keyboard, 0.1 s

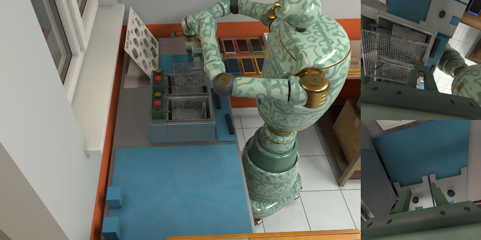R 41 1090 1426, 0 100 0, -4 0 100, 50. L 102 953 1179, 1 100 0, 99 -1 11, 15. Base. Camera 1226, -1 75 66, 100 1 0

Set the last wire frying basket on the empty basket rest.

L> a1 f8 w4 e1 x15
